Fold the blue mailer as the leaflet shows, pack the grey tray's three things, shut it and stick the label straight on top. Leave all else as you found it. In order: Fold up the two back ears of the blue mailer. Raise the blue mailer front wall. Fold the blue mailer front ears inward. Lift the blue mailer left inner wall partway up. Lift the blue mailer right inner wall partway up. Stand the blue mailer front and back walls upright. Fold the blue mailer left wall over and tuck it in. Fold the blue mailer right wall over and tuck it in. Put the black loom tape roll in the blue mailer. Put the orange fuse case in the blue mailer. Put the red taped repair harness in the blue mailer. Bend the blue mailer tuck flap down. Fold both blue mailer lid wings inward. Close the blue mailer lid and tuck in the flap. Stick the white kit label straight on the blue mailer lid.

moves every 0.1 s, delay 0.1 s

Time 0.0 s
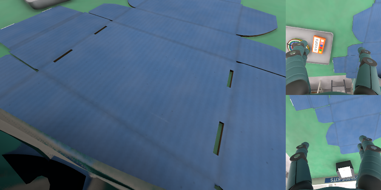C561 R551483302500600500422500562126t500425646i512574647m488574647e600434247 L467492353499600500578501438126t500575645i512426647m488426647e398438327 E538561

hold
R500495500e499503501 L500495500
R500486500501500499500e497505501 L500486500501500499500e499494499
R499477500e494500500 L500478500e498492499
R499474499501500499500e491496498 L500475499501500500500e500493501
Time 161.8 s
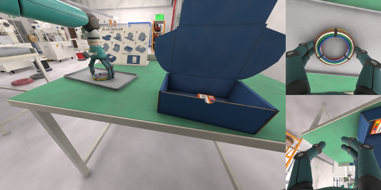C532 R593510273527591533417505556039t500471645i512528646m488528646e627458200 L443545379501600500406501533104t500564645i512445646m488441646e408475314 E525532

Lt500481501i500513501m500515501
Li500514501m500515501
Lt500482501i500516501m500517501
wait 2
L500487500
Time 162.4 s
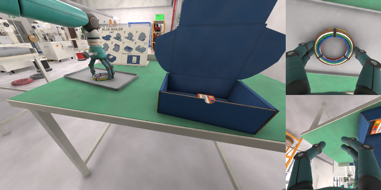C532 R593510273527591533417505556039t500471645i512528646m488528646e627458200 L443545379501600500406501533099t500560645i512444646m488443646e408475314 E525532

L500473500
L501466501e497481501
L501469500
L500481501
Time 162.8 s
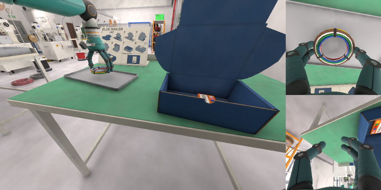C532 R593510274527591532417505556039t500471645i512528646m488528646e627458200 L443532378500600500406500533099t500560645i512445646m488443646e407468314 E525532

hold
hold
hold
L513494483
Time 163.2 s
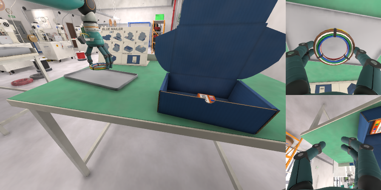C532 R593510274527591533417505556039t500471645i512528646m488528646e628458200 L443531379500600500406500533099t500560645i512445646m488443646e407467314 E525532

L527487467
L531485461
L532485461
L532486461
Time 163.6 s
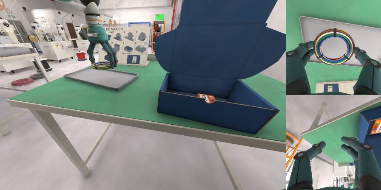C532 R593510274527591533417505556039t500471645i512528646m488528646e628458200 L455525363499600500406499533099t500560645i512445646m488443646e402464312 E525532

L532486462e500491500
L532486462499500499500e504492502
L533486463e508495504
L536488465
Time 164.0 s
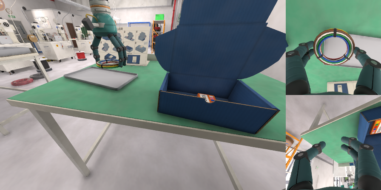C532 R593509274527591533417505556039t500471645i512528646m488528646e628458200 L470519346500600500406500533099t500560645i512445646m488443646e404461312 E525532

L538491466
L541491469
L542493472
L545496475
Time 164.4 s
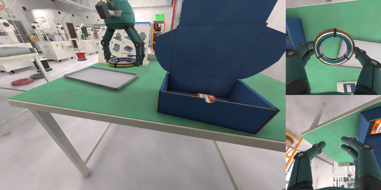C532 R593509274527591532417505556039t500471645i512528646m488528646e628458200 L487515332500600500406500533099t500560645i512445646m488443646e415462317 E525532

L546498477e540502510
L547500481e543501508
L549501485500500499500
L550504488
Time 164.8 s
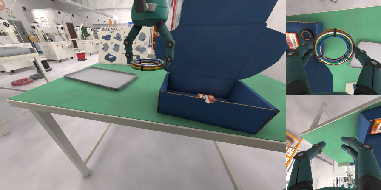C532 R593510274527591532417505556039t500471645i512528646m488528646e628458200 L508515323499600500406500533099t500560645i512445646m488443646e435463321 E525532

L550504490
L549505490
L549505491
L550506491
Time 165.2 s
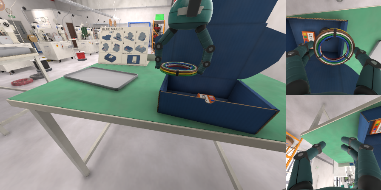C532 R593510274527591532417505556039t500471645i512528646m488528646e627458200 L530517319500600500406500533099t500560645i512445646m488443646e457466319 E525532

L546505491
L528503494
hold
hold
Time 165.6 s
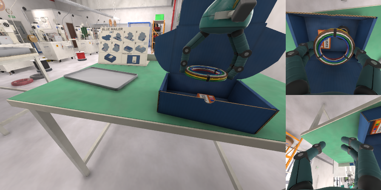C532 R593510274527591533417505556039t500471645i512528646m488528646e627458200 L543519317500600500406500533099t500560645i512445646m488443646e469466315 E525532

L499500501
hold
L501502501
L501512504
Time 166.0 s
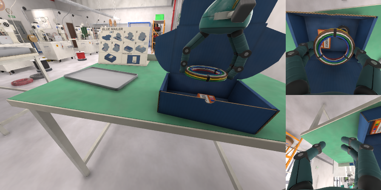C532 R593510274527591533417505556039t500471645i512528646m488528646e627458200 L543519317500600500406500533099t500560645i512445646m488443646e469466315 E525532

L502524507e502509498
L502530506e502512498
L501530503
L500528501
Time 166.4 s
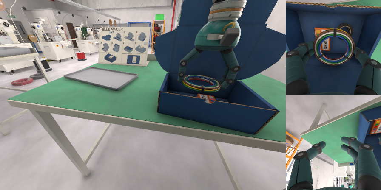C532 R593510273527591532417505556039t500471645i512528646m488528646e627458200 L544531319500600499406500533099t500560645i512445646m488443646e470472314 E525532

L500523501
L500519500
L500514500
L500507500
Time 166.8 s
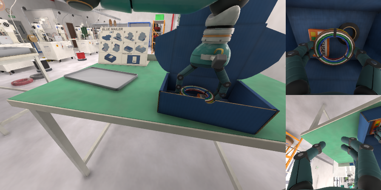C532 R593510273527591533417505556039t500471645i512528646m488528646e627458200 L544540320500600500406500533099t500560645i512445646m488443646e470477314 E525532

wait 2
L500500500t500486501i500511501m500511501
Lt500495501i500504501m500504501
Lt500501500i500499500m500499500
Lt500502500i500498500m500498500
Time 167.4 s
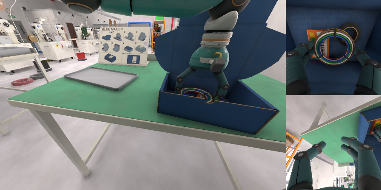C532 R593510273527591533417505556039t500471645i512528646m488528646e627458200 L544541320500600500406500533101t500561645i512444646m488442647e470477314 E525532

Lt500503500i500497500m500497500
Lt500504500i500496500m500496500
Lt500505500i500492500m500494500
Lt500503500
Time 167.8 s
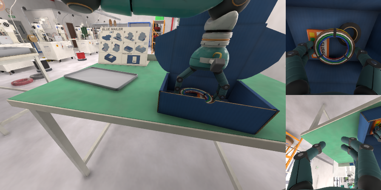C532 R593510273527591532417505556039t500471645i512528646m488528646e627458200 L544541320500600500406500533109t500566645i512440647m488438647e471477314 E525532

Lt500501500
Lt500499500
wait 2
L500498500
L500487500
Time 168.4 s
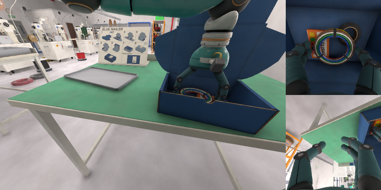C532 R593510273527591533417505556039t500471645i512528646m488528646e627458200 L544541320500600500406500533115t500567645i512435647m488435647e470477314 E525532

L500475500
L500470500
L500470499
L498467495e499480503
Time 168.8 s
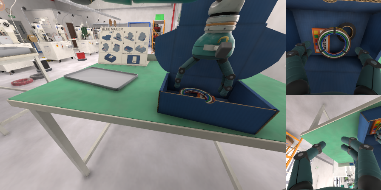C532 R593510274527591533417505556039t500471645i512528646m488528646e627458200 L544530320500600500406500533115t500567645i512435647m488435647e470471315 E525532

L497466491
L497479493
L499494497
hold
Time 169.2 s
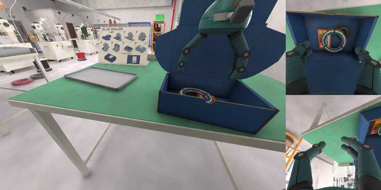C532 R593510274527591533417505556039t500471645i512528646m488528646e628458200 L543519317500600500406500533115t500567645i512435647m488435647e469466316 E525532

hold
E498499
E482491
E453475
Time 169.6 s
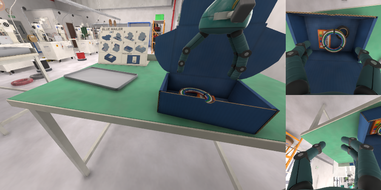C532 R593510274527591533417505556039t500471645i512528646m488528646e628458200 L543519317500600500406500533115t500567645i512435647m488435647e469466315 E525532

E421458
E399447
E396445
E413454
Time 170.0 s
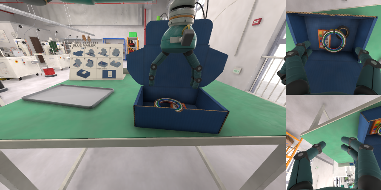C521 R572514301515591540403505525039t500471645i512528646m488528646e630462243 L511523325500600500400500500115t500567645i512435647m488435647e442470299 E505522

E445471
hold
hold
hold
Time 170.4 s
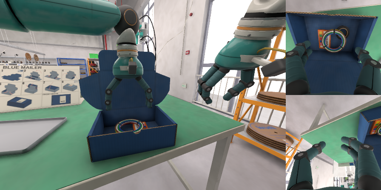C514 R552517316505591542400505501039t500471645i512528646m488528646e622465274 L487526325500600500403500476115t500567645i512435647m488435647e426473283 E491514

hold
hold
hold
R498497506497506504500 L496492497497495495500t500495500i500504500m500504500
R496494512493511508500t500504500i500498500m500497500 L493484494495489490500t500487500i500512500m500512500
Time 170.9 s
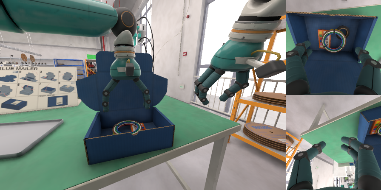C514 R551516318504591540400502504039t500471645i512528646m488528646e621465275 L486525324503600498404503472113t500565645i512436647m488436647e424473282 E491514

R495493513492513509500t500502500m500498500 L490482494494487488500i500512500m500512500
R495493513493513509500t500503500i500497500m500498500 L490484493494487488500t500492500i500512500m500512500
R496494512493513509500t500499500i500499500m500500501 L492483493494487488500t500495500i500512500m500512500
R496494512492513509500t500499500m500501500 L492483493494487488500t500496500i500512500m500512500
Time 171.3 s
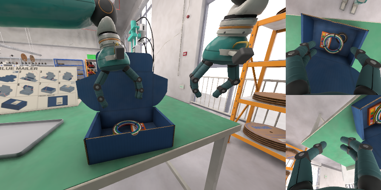C514 R549513323498596529403490524035t500474645i512525646m488526647e619466277 L482517321522597492413516453086t500553645i512451647m488451647e414474278 E491514

R496494512492513509500t500499500i500501500 L491483493494488488500t500494500i500512500m500512500
R496494512493514509500 L490484493493488488500t500492500i500512500m500512500
R496495511493514509500 L489484494493487488500t500491500i500512500m500512500
R496495511493513509500 L489485495494487488500t500491500i500512500m500512500e477502487
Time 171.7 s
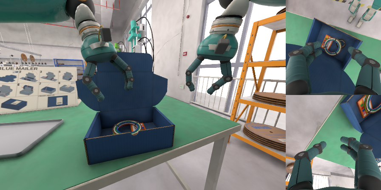C514 R547511328489598519413481545036t500473645i512526646m488527646e617467279 L478509318541590490428525435063t500545645i512465647m488465647e403476273 E491514

R497494511493513509500m500499500 L488485496494488489500t500491500i500511500m500511500
R497494511493513509500e498499502 L487485497494488488500t500488500i500505500m500505500
R497495510492513509500 L486485498494487488500t500488500i500504500m500504500
R497495510492513509500 L485486498494487488500t500492500i500501500m500501500
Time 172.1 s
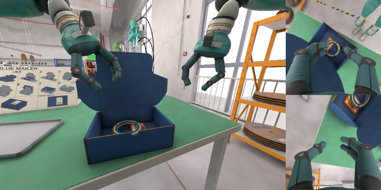C514 R546508332478597511427476564036t500473645i512526646m488526646e616467281 L473502316559581492448530420040t500532645i512475647m488475647e394478267 E491514

R497495510493513509500 L484486499494488488500t500498499i500505499m500505499
R497496510493513509500 L484487500494488488500t500497500i500501500m500501500
R497496511493513509500 L483487500494488488500t500496499i500502499m500503499
R497495511493513509500 L482488501494487488500t500490498i500506498m500506498
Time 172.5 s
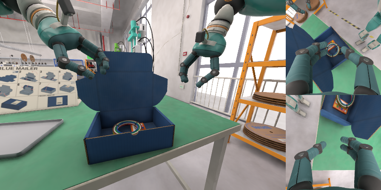C514 R544506337466594506445476580036t500473645i512526646m488526646e614468282 L467496316573568498469530410033t500527645i512477646m488477646e385481259 E491514

R496495510492513509500 L482488502494487488500t500499500i500500501m500500501
R497495510492514509500 L482488502494488488500t500496500i500502500m500502500
R497495510493514509500 L482489503494488488500t500503501i500496501m500496501
R497495510493513509500 L483489504494487488500t500502501
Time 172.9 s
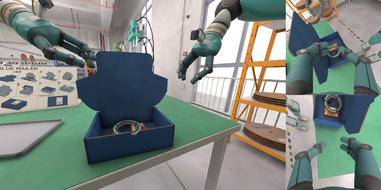C514 R542503341454589503466480592036t500473645i512526646m488526646e614470283 L459490317584554507493525403027t500523644i512479646m488479646e379484250 E491514

R496495510493513509500 L484490505494487489500
R496495511493513509500 L485491507494487489500e490502483
R497495511492513510500 L486492509494487488500e492503485
R497495511492513510500 L488493511495488488500e494506488
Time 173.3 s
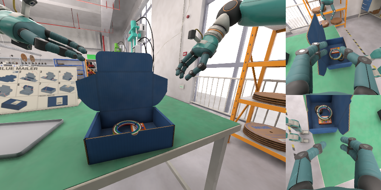C514 R540501346444583503485486598036t500473645i512526646m488526646e613472283 L453486320589542519513516402031t500525645i512477646m488477646e375485244 E491514

R496496511493513509500 L492496517495488488500e498508494
R496495512493514509500 L495498523494487488500
R496493512493514509500 L499500527494487488500
R496495511493512508500 L502504528495488489500
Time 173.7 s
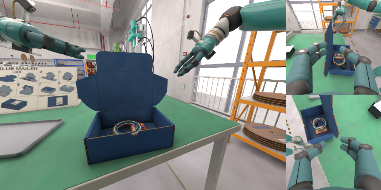C514 R538498351432573508510499600036t500473645i512526646m488526646e613474284 L450484330590526535536501407032t500525645i512476646m488477646e375489242 E491514

R497497507496507505500 L502502519497493493500
R499499502
L500499500500499500500
R500500500500500500500
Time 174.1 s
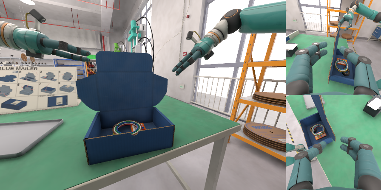C514 R537497353430570509516503599036t500473645i512526646m488526646e612474284 L451484335589521540542496409032t500525645i512476646m488477646e376491243 E491514

L500501500
hold
hold
R500500499
R499500499
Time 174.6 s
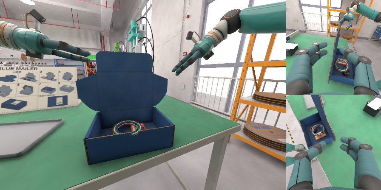C514 R537498353430570509516503599036t500473645i512526646m488526646e612474284 L451485335589521540542496409032t500525645i512476646m488477646e376491243 E491514

hold
hold
hold
L510502503501500500500t500495500i500504500m500505500
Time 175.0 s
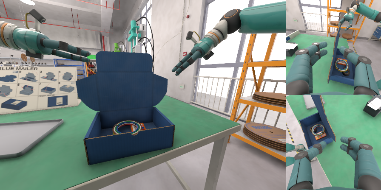C514 R537498353430571509516503599036t500473645i512526646m488526646e612475284 L451485335589521540542496409032t500525645i512476646m488477646e376491243 E491514

L520504506502500500500
L524505508502501501500t500495500i500504500
L522505507502501501500t500497499
L513503504t500491497i500507498m500507498
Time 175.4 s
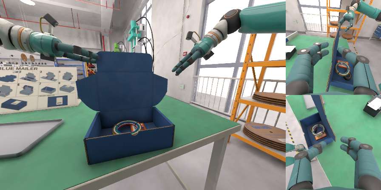C514 R537498353430571509516503599036t500473645i512526646m488526646e612474284 L460486338589521540541499409022t500519645i512480646m488481646e380493248 E491514

Lt500498500i500502500m500502500
L500500500t500494499i500505499m500505499
Lt500500502i500501501m500502501
L500500500t500498501i500503501m500503501
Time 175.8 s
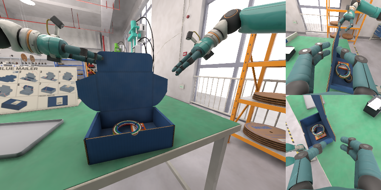C514 R537498353430571509516503599036t500473645i512526646m488526646e612475284 L461487339589521540541500409011t500514644i512485646m488486646e380494249 E491514

Lt500498501i500503501m500503501
Lt500496500i500504500m500504500
Lt500496500i500505500m500505500
Lt500496500i500505500m500505500
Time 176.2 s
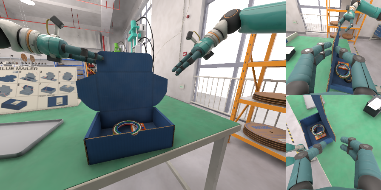C514 R537498353430570509516503599036t500473645i512526646m488526646e612475284 L461487339589521540541500409004t500511645i512489647m488490647e380494249 E491514

Lt500496500i500505500m500505500
Lt500501500i500505500m500501500
Lt500495498i500503499m500505498
Lt500485492i500510495m500513494
Lt500475486i500517491m500519490
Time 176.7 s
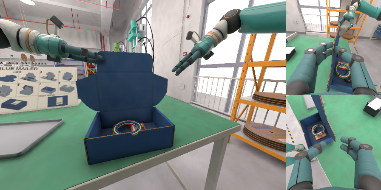C514 R537498353430571509516503599036t500473645i512526646m488526646e612475284 L461487339589521540541500409000t500510646i512493647m488492647e380494249 E491514

Lt500474484i500519489m500521488
Li500519489m500521488
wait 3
L499500502
L496502514498500499500
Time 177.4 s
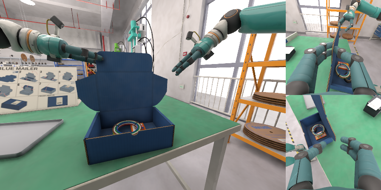C514 R537498353430570509516503599036t500473645i512526646m488526646e612475284 L461487339589521540541500409000t500507644i512494646m488493646e380494249 E491514

L494503524496500499500
L495505520504500502500
L497506511513499504500e504506502
L499507505517499505500i500522488m500520490e501510497
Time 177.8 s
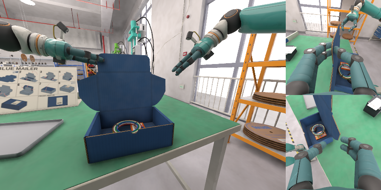C514 R537498353430571509516503599036t500473645i512526646m488526646e612475284 L459487346589520541541503409000t500507644i512492646m488494646e385495253 E491514

L499508502519500506500e502514496
L500510500519500506500e502517494
L500511498518500506500t500476486i500525487m500518491e501517492
L501512496518500506500e501519491
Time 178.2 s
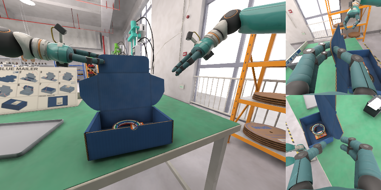C514 R537498353430570509516503599036t500473645i512526646m488526646e612475284 L458488348588513546541531414000t500506644i512490647m488495646e385501252 E491514

L501514496518500506500e502520491
L501515496518500506500t500478486i500527485
L501515496518500506500
L500515496518500506500t500478487i500526486m500521489
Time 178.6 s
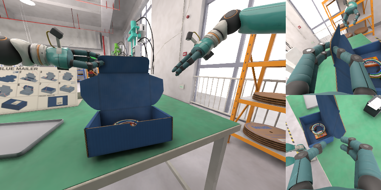C514 R537498353430570509516503599036t500473645i512526646m488526646e612475284 L459490346587507549539553425000t500505644i512490647m488493646e386507249 E491514

L500514496518500506500
L501513496518500506500
L501512496518500506500i500523488m500523488
L500512496518500506500
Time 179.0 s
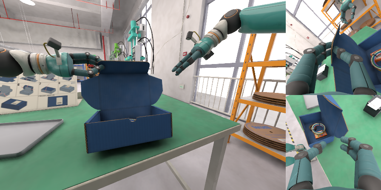C514 R537497353430570509516503599036t500473645i512526646m488526646e612474284 L459494345586499551533577446000t500506644i512492646m488492647e391518246 E491514

L500512496518500506500
L500512497518500505500
L500512498517500505500
L500513498517500506500e512512497
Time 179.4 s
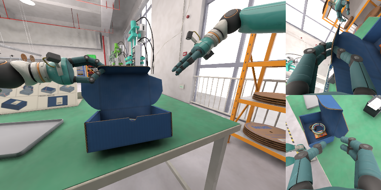C514 R537497353430570509516503599036t500473645i512526646m488526646e612474284 L460497344587491549527592470000t500506644i512493646m488492647e398525244 E491514

L500513498518500506500e512511498
L500512498518500505500
L500512499518500505500
L500512499518500506500m500524487
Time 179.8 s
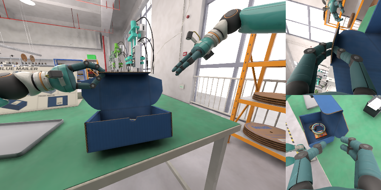C514 R537498353430571509516503599036t500473645i512526646m488526646e612475284 L460501343587484546520598497000t500506644i512493646m488492647e404530244 E491514

L501511499515500505500
L501505499503500501500
L500499499490501498500
L500495499484501496500
